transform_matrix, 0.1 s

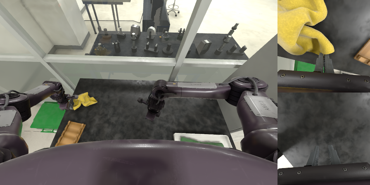R 355 -76 958, 1 3 -100, 91 -42 0, 25. L 468 545 840, -1 11 -99, -99 -15 0, 2. Base. Head 0 58. Camera 127 3 1620, 53 0 -85, 0 -100 0
right matrix: 0.424 0.905 0.015 0.355 0.905 -0.425 0.032 -0.076 0.035 0.000 -0.999 0.958; gripper: 0.025
left matrix: 0.154 -0.988 -0.015 0.468 -0.982 -0.154 0.108 0.545 -0.109 -0.002 -0.994 0.840; gripper: 0.002
base: 0.000 0.000 0.000
head: 0.000 1.011

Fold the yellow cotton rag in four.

right matrix: 0.422 0.905 0.040 0.358 0.901 -0.424 0.087 -0.071 0.096 -0.001 -0.995 0.958
left matrix: 0.063 -0.998 -0.008 0.468 -0.996 -0.063 0.068 0.532 -0.068 0.004 -0.998 0.874; gripper: 0.001
